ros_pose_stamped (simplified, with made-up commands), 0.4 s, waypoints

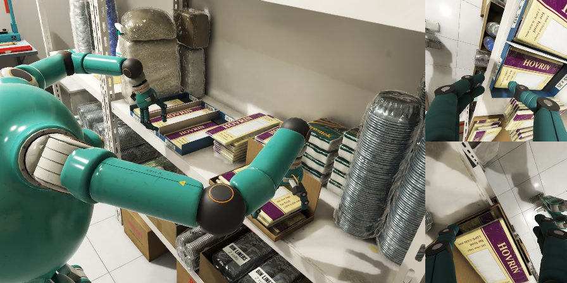R 510 -433 958, 1 1 -100, -90 43 0, 126, tips 0 -75 145, 12 74 146, -12 74 146. L 493 177 960, 32 -17 -93, 93 26 27, 40, tips 0 29 145, 12 -28 147, -12 -28 146. Base. Camera -99 -860 1564, 56 67 -50, 78 -62 5
right_pose: {position: {x: 0.5096, y: -0.4329, z: 0.9577}, orientation: {x: -0.535, y: 0.845, z: 0.002, w: 0.006}}
right_gripper: {position: 0.1261}
right_thumb: {thumb_x: 0.0000, thumb_y: -0.0749, thumb_z: 0.1453}
right_index: {index_x: 0.0115, index_y: 0.0739, index_z: 0.1465}
right_middle: {middle_x: -0.0115, middle_y: 0.0736, middle_z: 0.1464}
left_pose: {position: {x: 0.4925, y: 0.1767, z: 0.9601}, orientation: {x: 0.607, y: 0.773, z: 0.031, w: 0.183}}
left_gripper: {position: 0.0398}
left_thumb: {thumb_x: 0.0000, thumb_y: 0.0293, thumb_z: 0.1455}
left_index: {index_x: 0.0115, index_y: -0.0277, index_z: 0.1466}
left_middle: {middle_x: -0.0115, middle_y: -0.0277, middle_z: 0.1464}
base: {forward: 0.0000, left: 0.0000, turn_left: 0.000}

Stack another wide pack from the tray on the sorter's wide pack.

right_pose: {position: {x: 0.5095, y: -0.4333, z: 0.9578}, orientation: {x: -0.534, y: 0.846, z: 0.004, w: 0.005}}
right_index: {index_x: 0.0115, index_y: 0.0741, index_z: 0.1470}
right_middle: {middle_x: -0.0115, middle_y: 0.0739, middle_z: 0.1467}
left_pose: {position: {x: 0.4917, y: 0.0626, z: 0.9601}, orientation: {x: 0.394, y: 0.907, z: -0.116, w: 0.088}}
left_gripper: {position: 0.0400}
left_thumb: {thumb_x: 0.0000, thumb_y: 0.0294, thumb_z: 0.1455}
left_index: {index_x: 0.0115, index_y: -0.0278, index_z: 0.1466}
left_middle: {middle_x: -0.0115, middle_y: -0.0284, middle_z: 0.1463}
base: {forward: -0.0002, left: -0.0001, turn_left: -0.001}
